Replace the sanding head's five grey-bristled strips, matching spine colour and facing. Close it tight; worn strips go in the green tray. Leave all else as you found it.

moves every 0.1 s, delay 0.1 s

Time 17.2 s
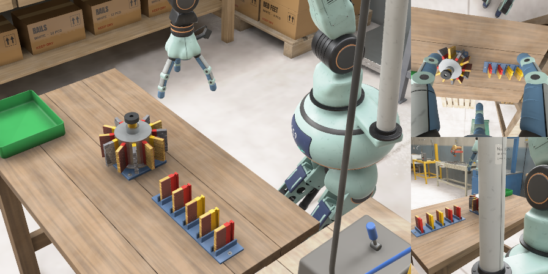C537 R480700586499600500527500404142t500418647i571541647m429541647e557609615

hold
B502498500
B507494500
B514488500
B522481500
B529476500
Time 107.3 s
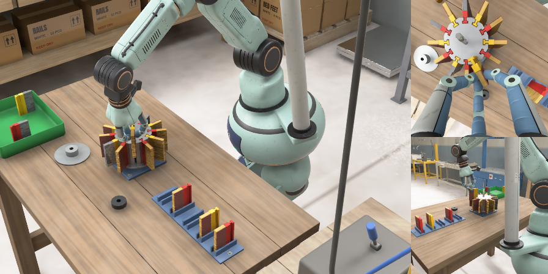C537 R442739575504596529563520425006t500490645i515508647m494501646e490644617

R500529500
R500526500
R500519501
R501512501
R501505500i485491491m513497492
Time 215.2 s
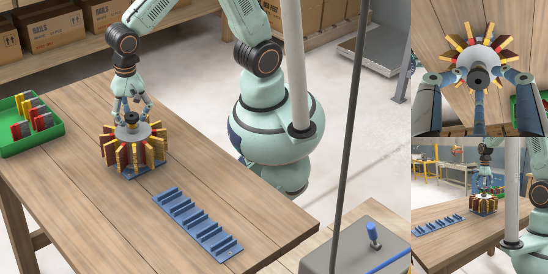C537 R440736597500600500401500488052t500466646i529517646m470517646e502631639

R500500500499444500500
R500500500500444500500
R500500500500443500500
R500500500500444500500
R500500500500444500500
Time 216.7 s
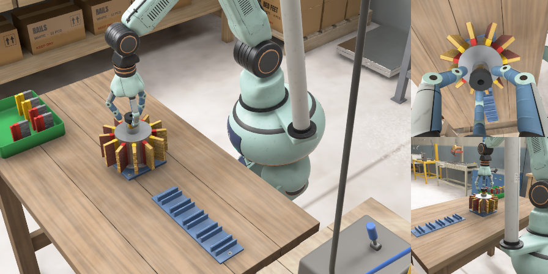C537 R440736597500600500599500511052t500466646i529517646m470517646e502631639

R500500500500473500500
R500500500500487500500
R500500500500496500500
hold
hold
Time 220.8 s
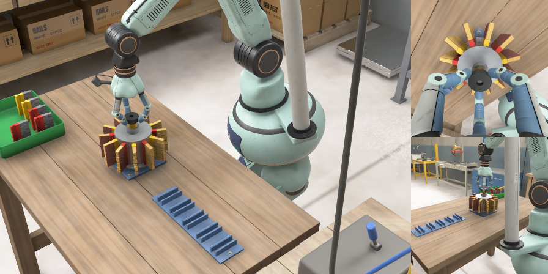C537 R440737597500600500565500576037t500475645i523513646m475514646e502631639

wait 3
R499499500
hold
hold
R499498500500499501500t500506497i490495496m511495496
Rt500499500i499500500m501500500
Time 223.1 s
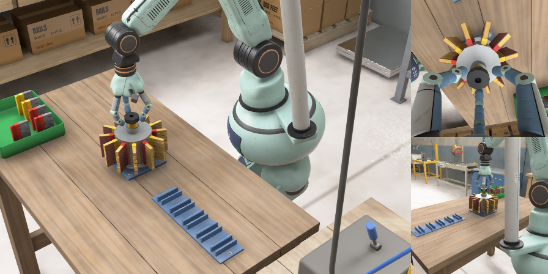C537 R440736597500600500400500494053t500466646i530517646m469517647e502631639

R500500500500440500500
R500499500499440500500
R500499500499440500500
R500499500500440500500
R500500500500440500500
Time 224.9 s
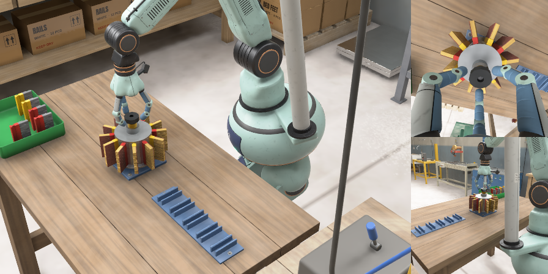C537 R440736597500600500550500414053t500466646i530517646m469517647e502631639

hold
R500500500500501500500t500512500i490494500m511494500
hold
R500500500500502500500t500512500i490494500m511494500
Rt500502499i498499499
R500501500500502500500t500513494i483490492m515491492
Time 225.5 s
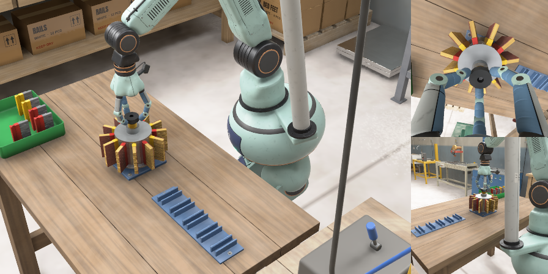C537 R440735597500600500549500413039t500474648i526515648m477513648e502631639

R500501500500504500500t500525487i469482481m528483481
R500500500500512500500t500529485i464479477m532481477
R500500500500522500500t500524489i470482483m526485484
R500500500500537500500t500523489
R500499500501550500500
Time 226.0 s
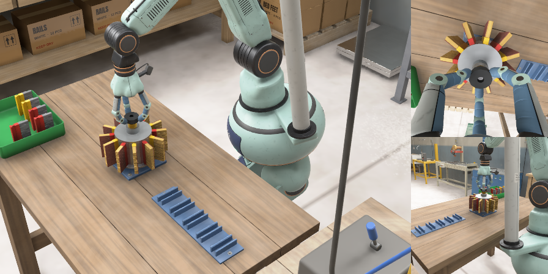C537 R439736597500600500525500403037t500475647i525515647m479512646e502631639

R500499500501556500500t500525488i469481481m528485483
R500500499500558500500t500528485i465479477m531483479
R500500499500558501500t500531483i462478474m534481476
R500499498500557501500t500532482i461477473m535481474
R499499498500552500500
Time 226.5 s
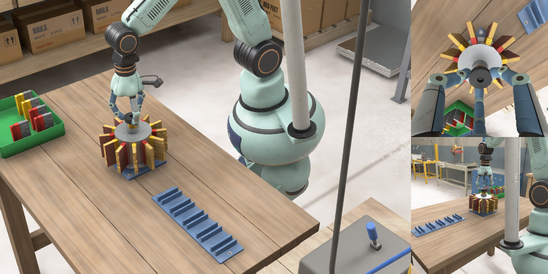C537 R440736598500600500429500429036t500474647i525515646m479511646e502631639

R499499498500545500500
R498499498500537500500
R498499498500532500500
R498499497500529501500
R498499497500529501500i463476473
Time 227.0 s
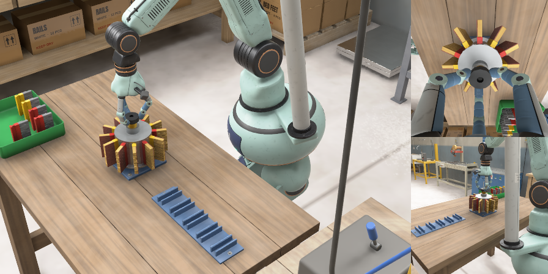C537 R440736598501600500400501497036t500474647i524515646m479511646e502631639

R497499498500529500500
R497499498500529500500
R497499498500530501500
R497499498500530501500
R496499497500529500500
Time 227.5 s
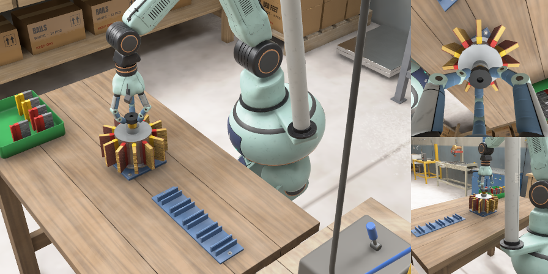C537 R441736598500600500413500549036t500474647i525513646m479512646e502631639

R496499498501529500500
R497499499501530500500i462482475m534477474
R497499499500530501500i460486475m532474474
R496499499500529501500i459489475m529470474
R496499499500529501500i458490475m528468474
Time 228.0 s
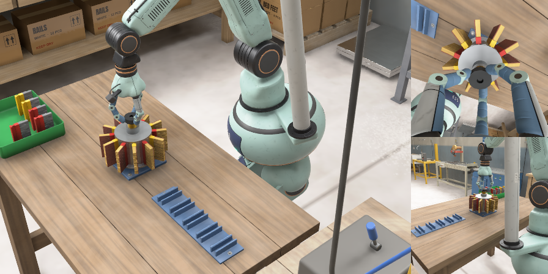C537 R441736597500600500451500587036t500475646i527505645m483519646e502631639

R496499500500530501500i458492476m528467474
R496499500500529501500t501532482i458493476m527465474
R496499500500523500500
R499499501500515500500t501532482i460498478m527461472
R501499501500512501500t501532482i462502479m526458471
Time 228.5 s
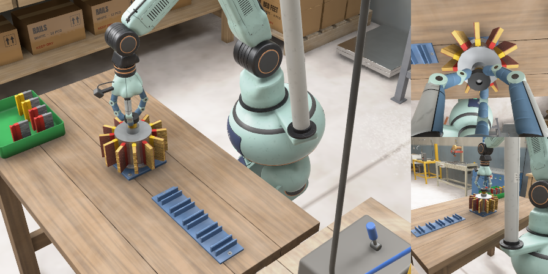C537 R439736597501600500495500600034t500475646i522501644m483523646e502631639

R501499501500511501500t501532482i461504479m524456471
R501499501500511500500t501532481i461506479m523454470
R501499501500511500500t501532482i461507480m522452470
R501499502500511500500t501531482i461509480m521450470
R501499502501512500500t501531482i460511480
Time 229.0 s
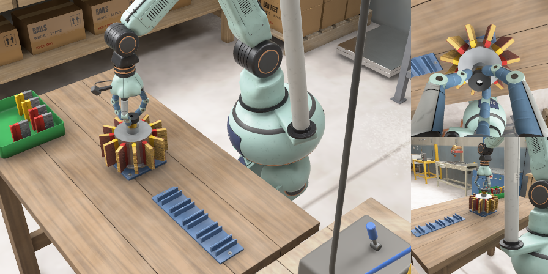C537 R439736596500600499512501599034t500477645i522501644m486526645e502631639

R501499502501512500500t501531482i460513480m520449470
R503498502500511500500t501530482
R504498502500511500500t502529483
R504498502500512500500t502529483
R504498502500519500500t502528483
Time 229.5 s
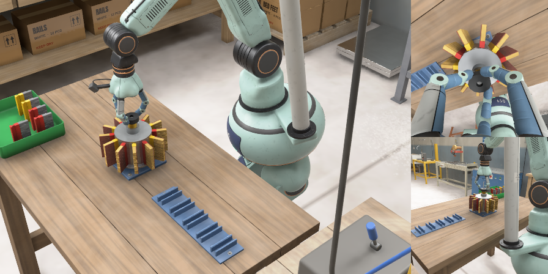C537 R438737597500600500531500595032t500479645i519498643m488529644e501631639

R504498502501525500500t502528483i463515482
R504498502501520500500t502528483
R505497501501513500500t502528483
R505497501500509500500t500526485i470499481m521461477
R506497500500508499500
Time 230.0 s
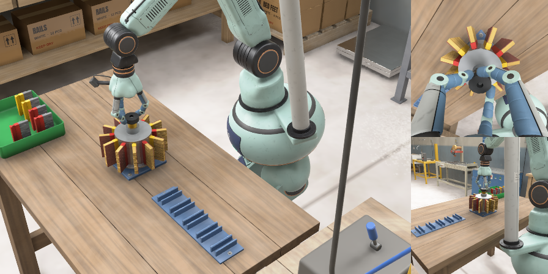C537 R438737597499600500558501581029t500480644i515493640m494530643e501631639

R506497499501508499500i474501483
R506497498501507500500
Ri475504486m519463478
hold
R505496498500501500500
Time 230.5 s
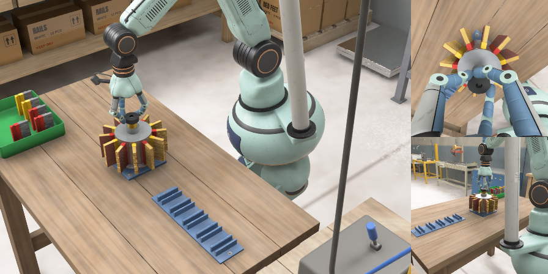C537 R438737598500600500566501575029t500479644i514488638m496529642e501631639

hold
R502499499
hold
hold
R503499498
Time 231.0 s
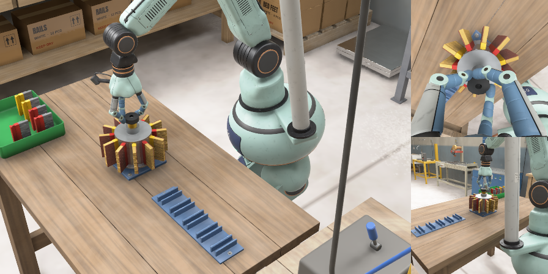C537 R438737598500600499567501574028t500479644i512488637m496528642e501631639

R501500500500500500500
hold
R502499498i479507489m516465480
hold
Ri481505489m517467480
R504497497t500520489i485507493m513469484
R506495495501498500500t500499499i504517505m495480498
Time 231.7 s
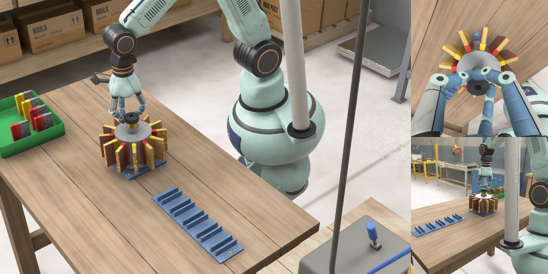C537 R438737598500600499567501574026t500480644i510487636m498527641e501631639

R507495495t500475502i527531510m472496505
R507495495500498500500t500469503i532534510m460503506
Rt500469501i535533504m454505504
R500499498500498500500t500486500i519518500m467505500
R499493500t500497499i507507499m488499499
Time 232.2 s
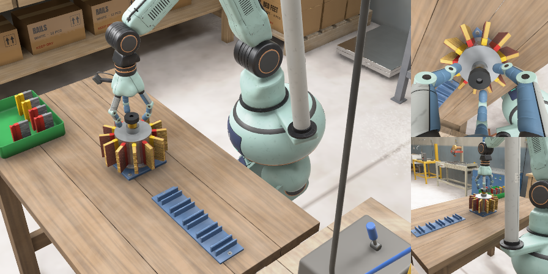C537 R440736597500600500565500576087t500447647i544523647m458529647e502631639

R500482501500500500500t500501500i499501500m499497500
R502469501500501500500t500501500m504497500
R504457502500502500500
R514452508m502499500
R528453516
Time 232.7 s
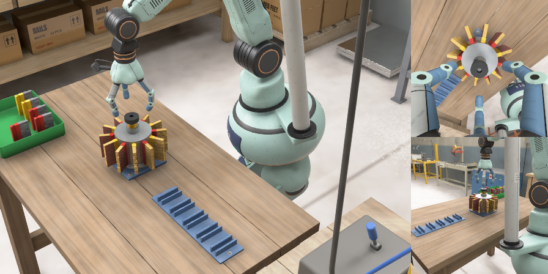C537 R441721598499600499566501575091t500447646i546527646m453526646e510627645

R538457522
R541462524
R535471520
R526480514
R514489508
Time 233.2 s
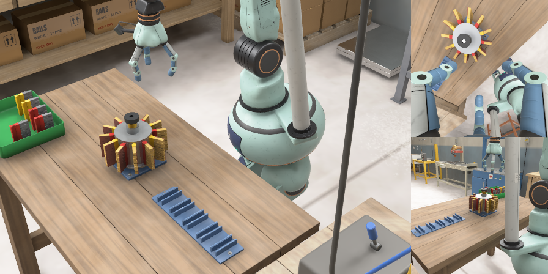C537 R460700609499600499566502575091t500446646i546527646m454526646e531623659

R505496503
hold
hold
hold
hold
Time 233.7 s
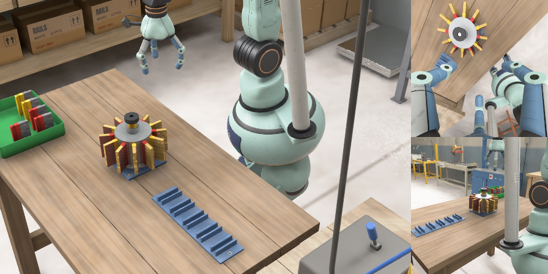C537 R462699610500600500566500575091t500446646i546527646m454526646e532623659

hold
hold
R500500500500501500500
hold
hold
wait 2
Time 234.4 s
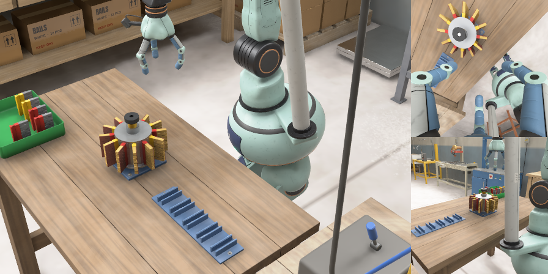C537 R462699610500600500567500574091t500446646i546527646m454526646e532623659

hold
hold
hold
hold
hold
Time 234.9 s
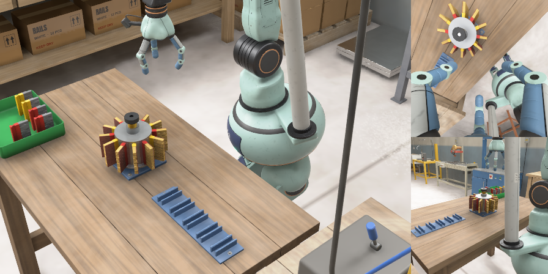C537 R462699610500600500567500574091t500446646i546527646m454526646e532623659

done
